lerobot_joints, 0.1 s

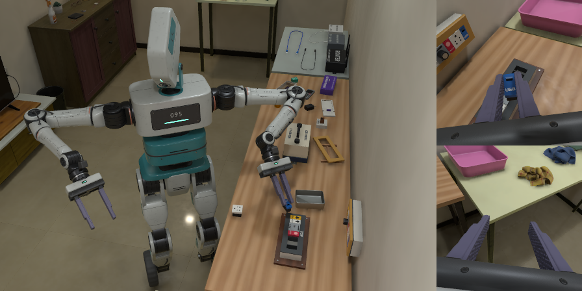R joints 86 103 -92 131 -108 29 17, 476 -348 236, 79 29 -54, 35 -94 0, 70. L joints 79 80 -94 131 -152 58 77, 525 343 177, 79 7 -60, 9 -100 0, 20. Torso joints 377. Base. Camera 1629 -242 1339, -78 22 -59, 28 96 -2
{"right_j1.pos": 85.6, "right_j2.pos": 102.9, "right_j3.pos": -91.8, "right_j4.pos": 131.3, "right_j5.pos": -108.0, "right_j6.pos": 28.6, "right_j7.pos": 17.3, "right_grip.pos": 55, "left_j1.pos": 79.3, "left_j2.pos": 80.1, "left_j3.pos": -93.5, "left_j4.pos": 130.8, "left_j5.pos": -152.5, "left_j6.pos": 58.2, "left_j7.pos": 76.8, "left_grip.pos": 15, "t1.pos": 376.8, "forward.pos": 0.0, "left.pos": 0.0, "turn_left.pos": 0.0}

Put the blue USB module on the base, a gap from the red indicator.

{"right_j1.pos": 85.5, "right_j2.pos": 102.9, "right_j3.pos": -91.9, "right_j4.pos": 131.3, "right_j5.pos": -108.1, "right_j6.pos": 28.4, "right_j7.pos": 17.3, "right_grip.pos": 55, "left_j1.pos": 80.6, "left_j2.pos": 69.9, "left_j3.pos": -96.2, "left_j4.pos": 126.8, "left_j5.pos": -156.2, "left_j6.pos": 70.8, "left_j7.pos": 88.1, "left_grip.pos": 0, "t1.pos": 377.6, "forward.pos": 0.0, "left.pos": 0.0, "turn_left.pos": 0.0}
